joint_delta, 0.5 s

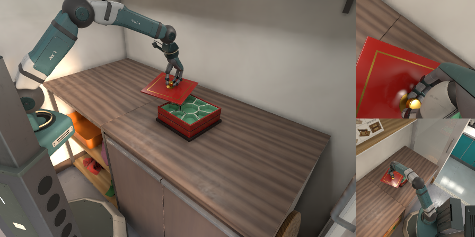R joints 42 37 78 52 -1, 509 -390 164, -30 26 -92, 69 -61 -39, 16, tips 16 30 124, 21 59 124, 4 62 125. Torso joints 543. Base. Camera -480 -671 640, 81 20 -56, 24 -97 1

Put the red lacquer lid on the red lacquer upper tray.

R613553403551578485t502515495i499491497m500493497 B500500500
